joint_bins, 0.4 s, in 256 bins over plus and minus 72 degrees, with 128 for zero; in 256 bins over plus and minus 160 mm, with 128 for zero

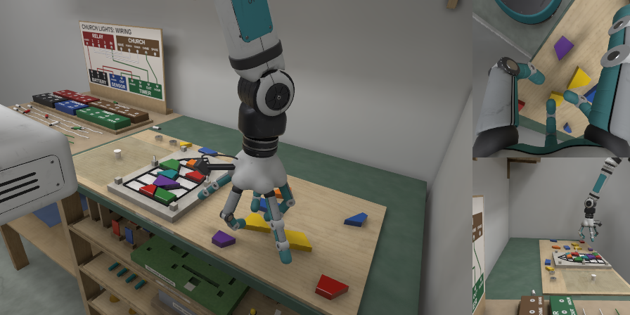R joints 30 33 125 1 22 -19, 420 -207 83, 0 1 -100, 98 -22 0, 43, tips 0 -30 132, 112 -36 130, 17 24 133, -17 23 133, -109 -35 133. Torso joints 812. Base. Camera 20 -423 438, 75 49 -44, 57 -82 5

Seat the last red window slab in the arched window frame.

146 138 108 128 138 175 71 128 128 128 128 128 128 128 128 128 128 128 128 127 128 127 128 128 128 128
